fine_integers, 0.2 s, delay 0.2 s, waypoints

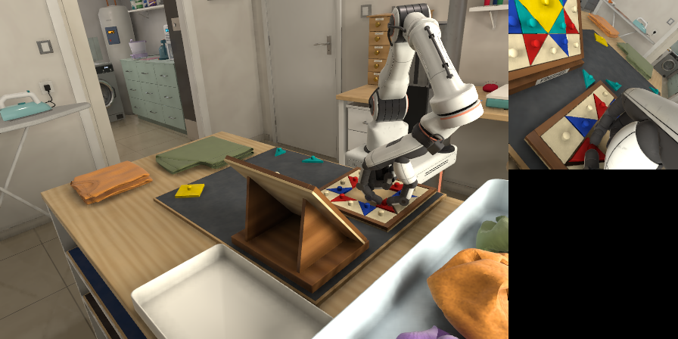R 529 307 25, 0 0 -100, 31 -95 0, 1, tips 24 49 154, 26 80 157, 9 62 94, -14 59 84, -31 57 76. Base. Camera 1250 775 510, -53 -75 -40, -79 61 -10
52899,30653,2546,-30990,-4923,55,73,2436,4907,15416,2577,7979,15710,913,6241,9415,-1447,5898,8387,-3063,5729,7622,0,0,0

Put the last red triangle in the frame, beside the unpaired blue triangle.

53033,31223,2270,-30974,-4944,32,0,2457,4901,15420,2584,7964,15673,899,6173,9450,-1479,5938,8355,-2996,5719,7617,4,-52,0
